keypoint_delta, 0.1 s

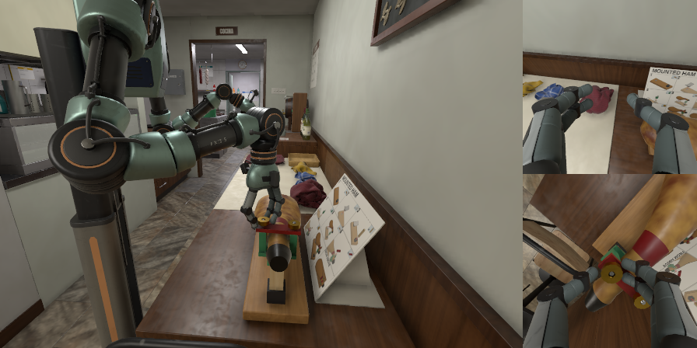R 7 287 542, 0 100 0, 74 0 68, 33, tips 0 -26 145, 12 24 147, -12 25 147. L 38 97 1140, 85 51 8, 5 6 -100, 48, tips 0 33 145, 12 -32 147, -12 -32 147. Base. Camera 556, 0 30 95, 100 -1 0

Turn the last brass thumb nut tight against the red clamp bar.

R501500500523500490478500510t500500500i500500500m500500500 L500500500500500496500500505t500500500i500500499m500500500 B500500500
